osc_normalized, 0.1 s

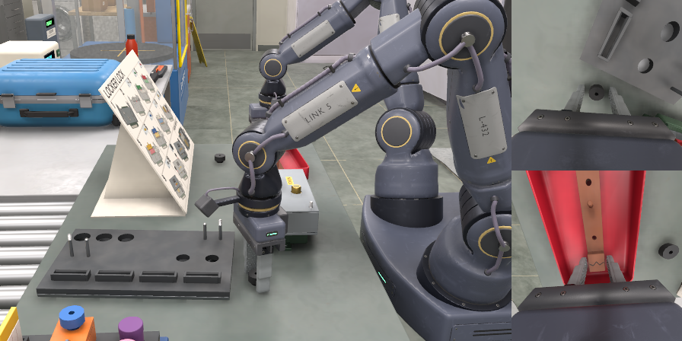R 344 -390 25, 1 -1 -100, 100 6 1, 37. L 434 165 15, 0 1 -100, 26 -97 0, 46. Base. Camera 515 888 505, -10 -92 -39, -100 10 2

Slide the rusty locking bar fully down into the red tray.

[0.000, 0.000, 0.000, 0.000, 0.000, 0.000, 0.19, 0.002, 0.000, 0.000, 0.000, 0.000, 0.000, 0.89, 0.000, 0.000, 0.000]
